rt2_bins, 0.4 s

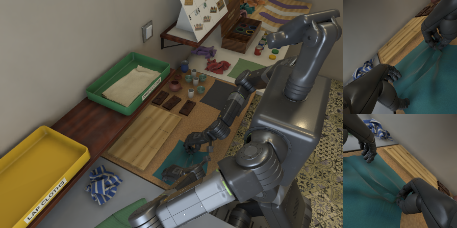R 304 -48 15, 2 4 -100, 98 19 3, 0, tips 14 47 121, 18 59 126, 4 58 124, -12 52 121, -27 54 109. L 296 125 19, 3 -4 -100, -98 19 -3, 61, tips 15 -9 124, 21 -85 126, 4 -85 126, -13 -85 121, -28 -87 109. Base. Camera 28 638 1047, 34 -60 -72, -87 -49 0

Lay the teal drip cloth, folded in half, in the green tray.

0 128 128 128 128 128 128 255 128 128 128 128 128 128 128 128 128 128 128 128 128 128 128 128 128 123 128 128 128 90 128 129 128 128 128 128 128 127 128 128 127 128 128 128 128 128 128 128
